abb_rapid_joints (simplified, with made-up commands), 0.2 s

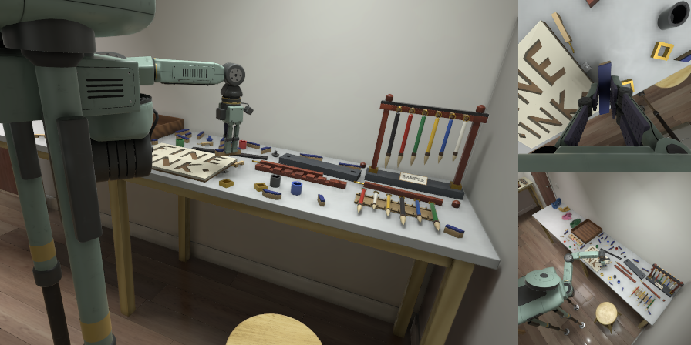R joints -73 108 88 97 72 90 -10, 704 199 916, 0 0 -100, -25 -97 0, 17. Torso joints 618. Base. Camera -35 -592 1243, 71 61 -36, 68 -73 8
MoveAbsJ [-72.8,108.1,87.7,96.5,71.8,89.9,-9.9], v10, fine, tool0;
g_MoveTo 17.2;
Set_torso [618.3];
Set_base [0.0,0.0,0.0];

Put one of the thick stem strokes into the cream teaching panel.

MoveAbsJ [-78.7,107.9,87.4,96.5,72.0,90.5,-13.8], v300, fine, tool0;
g_MoveTo 0.2;
